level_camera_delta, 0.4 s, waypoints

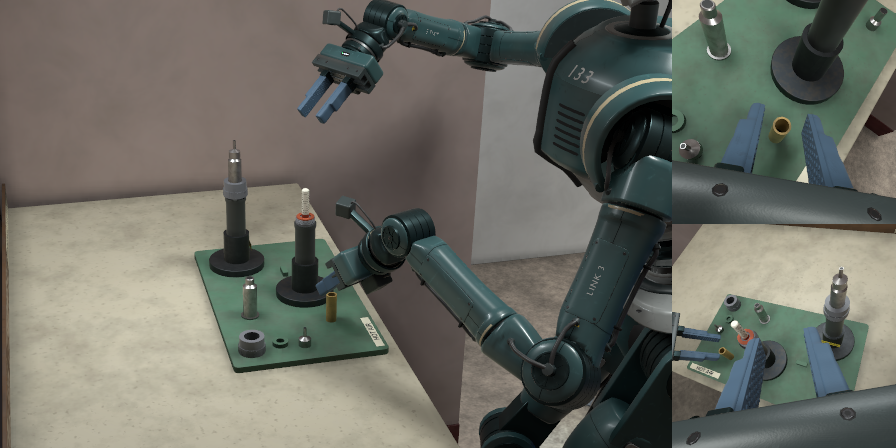R -24 608 1761, -57 61 -55, -70 1 72, 34. L 13 815 1547, -49 68 54, 74 0 67, 34. Base. Camera 895, 1 42 91, 100 -2 0

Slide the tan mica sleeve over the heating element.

R500500500 L494541508500501500492 B500500500
